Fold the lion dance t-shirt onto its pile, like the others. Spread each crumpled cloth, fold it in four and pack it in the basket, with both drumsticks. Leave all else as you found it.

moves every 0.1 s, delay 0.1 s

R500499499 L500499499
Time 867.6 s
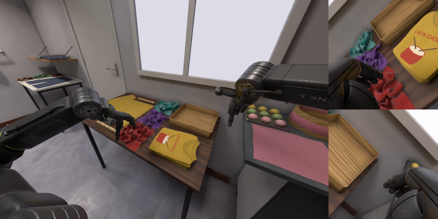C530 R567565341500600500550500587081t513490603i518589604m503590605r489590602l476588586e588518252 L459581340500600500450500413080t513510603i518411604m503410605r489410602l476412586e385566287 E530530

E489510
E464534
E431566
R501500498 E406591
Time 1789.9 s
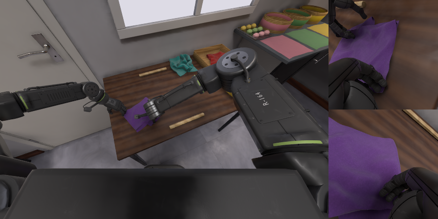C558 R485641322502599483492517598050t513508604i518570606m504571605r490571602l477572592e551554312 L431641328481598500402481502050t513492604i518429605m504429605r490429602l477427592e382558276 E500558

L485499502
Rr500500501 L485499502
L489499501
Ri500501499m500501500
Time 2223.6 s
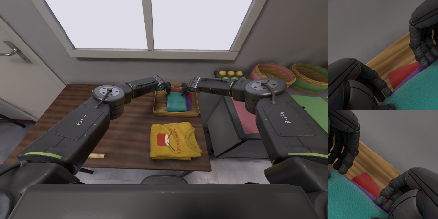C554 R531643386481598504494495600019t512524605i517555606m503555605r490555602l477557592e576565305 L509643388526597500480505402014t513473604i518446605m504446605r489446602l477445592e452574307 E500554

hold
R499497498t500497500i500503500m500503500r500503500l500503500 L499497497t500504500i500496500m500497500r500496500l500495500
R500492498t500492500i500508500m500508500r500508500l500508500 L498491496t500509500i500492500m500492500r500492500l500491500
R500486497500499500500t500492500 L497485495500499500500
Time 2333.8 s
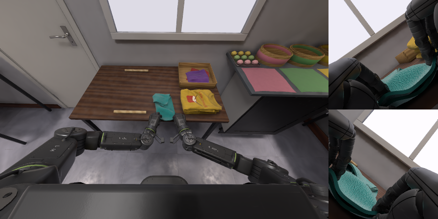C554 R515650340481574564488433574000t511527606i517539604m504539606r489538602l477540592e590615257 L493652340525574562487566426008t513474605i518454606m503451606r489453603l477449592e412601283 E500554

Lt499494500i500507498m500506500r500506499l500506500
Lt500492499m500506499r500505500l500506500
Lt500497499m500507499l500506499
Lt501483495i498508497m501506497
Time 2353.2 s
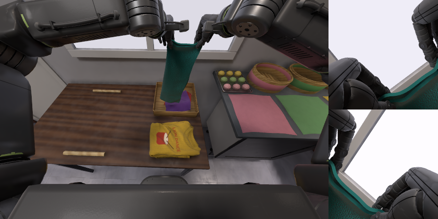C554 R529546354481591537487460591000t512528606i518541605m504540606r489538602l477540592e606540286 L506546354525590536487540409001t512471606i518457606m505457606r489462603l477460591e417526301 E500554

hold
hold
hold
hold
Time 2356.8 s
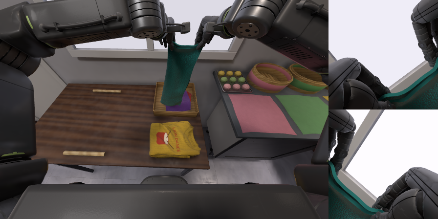C554 R530548354481592536487462592000t512528606i518541605m504540606r489538602l477540592e606541286 L507548354525590534487538409001t512471606i518457606m505457606r489462603l477460591e418527301 E500554

R505507499497501500500 L506511500497500500500
R505507499497501500500 L506510500497500500500
R504506499 L505509500
R504505499498500500500 L504507500498501500500
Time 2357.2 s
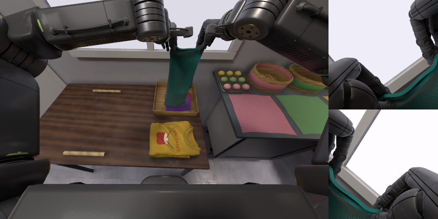C554 R532550354481592533488464593000t512528606i518541605m504540606r489538602l477540592e607542285 L509551354525591532486536408001t512471606i518458606m505457606r489462602l477460591e420528303 E500554

L503505499
hold
hold
hold
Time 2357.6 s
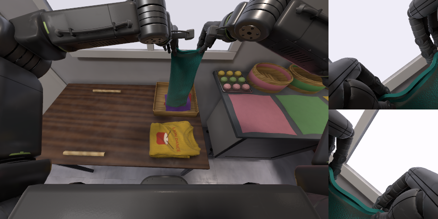C554 R533551354481593532488466593000t512528606i518541605m504540606r489538602l477540592e608543284 L510553354525592530486534407001t512471606i518458606m505457606r489462602l477460591e421529303 E500554

hold
hold
hold
R498499498 L498499499
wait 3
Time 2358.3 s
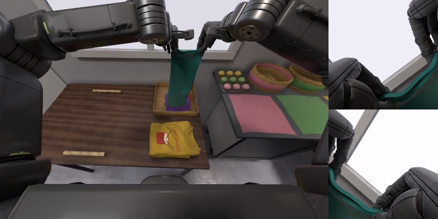C554 R533551354481593531488466593000t512528606i518541605m504540606r489538602l477540592e608542285 L510553354525592530486534407001t512471606i518458606m505457606r489462603l477460591e421529303 E500554

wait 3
R501501499 L501502498
R503504499 L502505498
R505507498 L504508497
R506509498 L505510498500499499500
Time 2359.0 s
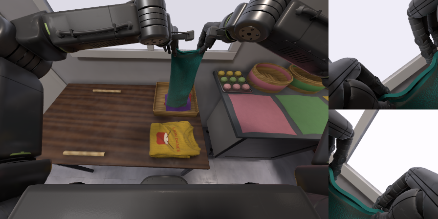C554 R533552354481593532488466593000t512528606i518541605m504540606r489538602l477540592e608543284 L511554354525592530486534407001t512471606i518458606m505457606r489462602l477460591e421529303 E500554

R506511498 L506511498
R506513498 L506513498
R505515498 L506514498499500500500
R505516498 L505516498e505505503
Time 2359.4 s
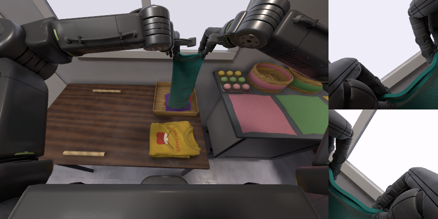C554 R535555354481593532488466593000t512528606i518541605m504540606r489538602l477540592e610545283 L512558354526592530487534407001t512471606i518458606m505457606r489462602l477460591e422531304 E500554

R504518499 L504518498
R504519499 L503519498
R502519499 L502519499
R501518501 L501518501
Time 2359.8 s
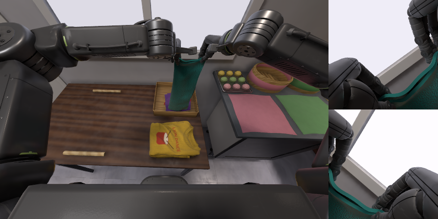C554 R537561354481593532488466593000t512528606i518541605m504540606r489538602l477540592e611547281 L514563354526592529486533407001t512471606i518458606m505457606r489462602l477460591e424533305 E500554

R500516505 L499517506
R499515511 L498516511
R498514515 L498515515
R498513517 L498514516
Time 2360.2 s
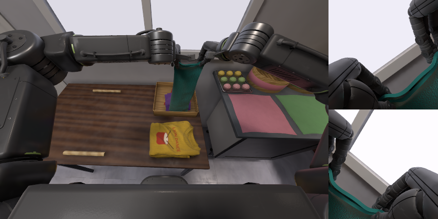C554 R537566356481593531488466593000t512528606i518541605m504540606r489538602l477540592e612550281 L514569356526592529486533407001t512471606i518458606m505457606r489462602l477460591e424536306 E500554

R498513516e494502507 L498513516
R498512515e495504507 L498512515501500500500
R498511514501501500500e494503507 L498512514
R498511514 L497511514501501500500
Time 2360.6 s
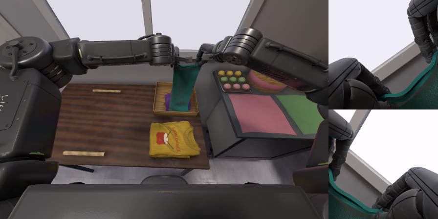C554 R537570361481593531488466593000t512528606i518541605m504540606r489538602l477540592e610551283 L514573361526592529486533407001t512471606i518458606m505457606r489462602l477460591e425539307 E500554

R498510513 L497510514
R498509513501501500500 L497510513501501500500
R498509511 L498508512
R499508510 L498507511
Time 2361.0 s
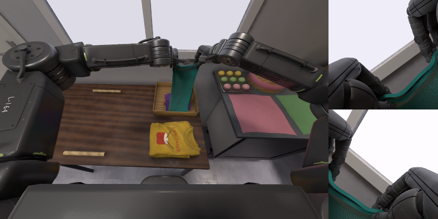C554 R536574366481593532489465593000t512528606i518541605m504540606r489538602l477540592e608552285 L514577365526592530485534407001t512471606i518458606m505457606r489462603l477460591e425542308 E500554

R498507509501501500500 L498506509501501499500
R499505508 L498505508e502503501
L498504505
L499501503501500500500
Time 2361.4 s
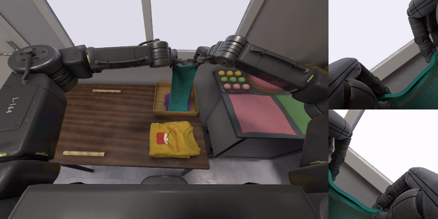C554 R536576369481593533489465593000t512528606i518541605m504540606r489538602l477540592e607554286 L513579369527592530485535407001t512471606i518458606m505457606r489462603l477460591e426544308 E500554

R499500500 L499500500
hold
hold
hold
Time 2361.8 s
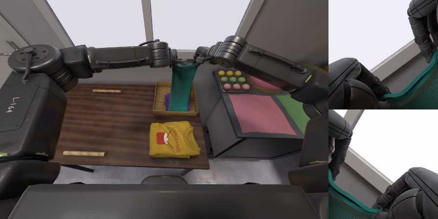C554 R536576369482593533490465593000t512528606i518541605m504540606r489538602l477540592e606554287 L513579369526591531485535408001t512471606i518458606m505457606r489462602l477460591e426543308 E500554

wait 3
R499503503 L499503503
R499507508501500500500 L499507508501500500500
R499512513 L498512514
R498515517502501500500 L498515518502501500500
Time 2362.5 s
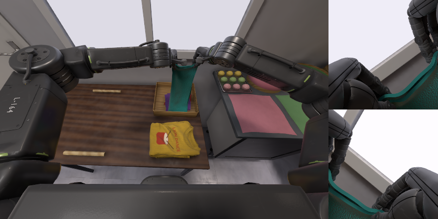C554 R536577370482592533490465593000t512528606i518541605m504540606r489538602l477540592e606555287 L513580370526591531485536408001t512471606i518458606m505457606r489462602l477460591e426544308 E500554

R498518520503501500500 L498518521
R498520522 L498520523502501500500
R498522524503501499500t502520493i498489496 L497522525503501500500
R498524526503501499500t503523491i498488495m500493497 L497524527e512515503
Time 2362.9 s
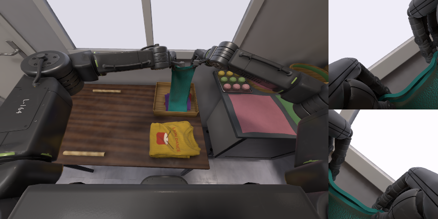C554 R536582376482592535490463592000t512528606i518541605m504540606r489538602l477540592e603558289 L513585376527591532484537408001t512471606i518458606m505457606r489462602l477460591e428548309 E500554

R498526527503501500500t503526489i498486494m500492496 L497526528503501500500e514516504
R498526528503501500500t504528488i498485493e482513512 L497527528503501500500e515517504
R498527528504501500500t504531485i498485492m502491495e481513513 L497527529504501500500e518519502
R498527528t505534483i497483491 L497527528504501500500
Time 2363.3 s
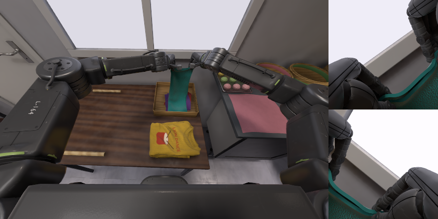C554 R535590385482591537491461591000t512528606i518539605m502539606r489538602l477540592e599561293 L513592385527590534483539410001t513471606i518458606m505457606r489462603l477460591e432552310 E500554

R498528527504502500500 L497528528504501500500
R498528526504502500500 L497527527504501500500
R498527525i497483491 L497526526504501500500
R498526523503502499500 L498525524
